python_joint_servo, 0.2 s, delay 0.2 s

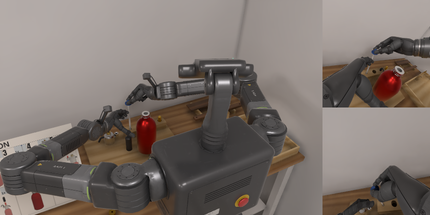R joints 86 30 -93 100 32 -50 132, 576 28 223, 26 73 -64, 94 -34 0, 4, tips 15 31 125, 16 57 127, 7 43 74, -10 40 66, -21 39 60. L joints 81 54 -98 108 86 -13 60, 474 62 174, -14 -82 -56, -99 17 0, 96, tips 15 26 115, 21 -120 115, 4 -120 117, -13 -121 113, -28 -117 92. Torso joints 363. Base. Camera -443 359 1002, 71 -34 -61, -43 -90 1
right.servo_j([1.506, 0.516, -1.630, 1.753, 0.566, -0.868, 2.299])
right.gripper.move(0.004)
right.move_thumb(0.015, 0.031, 0.125)
right.move_index(0.016, 0.057, 0.127)
right.move_middle(0.007, 0.043, 0.074)
right.move_ring(-0.010, 0.040, 0.066)
right.move_little(-0.021, 0.039, 0.060)
left.servo_j([1.406, 0.947, -1.715, 1.888, 1.508, -0.229, 1.050])
left.gripper.move(0.096)
left.move_thumb(0.015, 0.026, 0.115)
left.move_index(0.021, -0.120, 0.115)
left.move_middle(0.004, -0.120, 0.117)
left.move_ring(-0.013, -0.121, 0.113)
left.move_little(-0.028, -0.117, 0.092)
torso.move(0.363)
base.move(0.000, 0.000, 0.000)

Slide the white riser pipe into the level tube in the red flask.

right.servo_j([1.605, 0.523, -1.627, 1.772, 0.677, -0.893, 2.268])
right.gripper.move(0.000)
right.move_thumb(0.016, 0.040, 0.122)
right.move_index(0.018, 0.047, 0.123)
right.move_middle(0.007, 0.043, 0.069)
right.move_ring(-0.010, 0.040, 0.061)
right.move_little(-0.020, 0.040, 0.055)
left.servo_j([1.420, 0.952, -1.710, 1.898, 1.505, -0.242, 1.063])
left.move_thumb(0.015, 0.026, 0.114)
left.move_ring(-0.013, -0.122, 0.112)
torso.move(0.356)
